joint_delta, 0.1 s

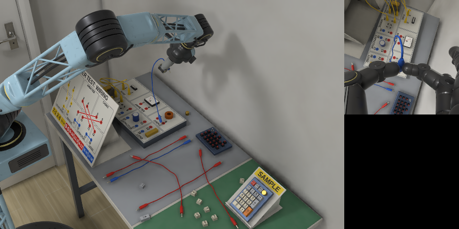R joints 52 48 55 89 -6 66 -17, 741 -70 341, -5 55 -83, 97 21 8, 3, tips 0 -16 158, 30 94 176, 0 11 162, -30 95 176. Torso joints 580. Base. Camera -204 -1207 1358, 49 58 -65, 76 -64 1

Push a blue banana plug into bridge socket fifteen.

R498525510546524447494497t500514490i500500500m500477484r500499500 B500500500
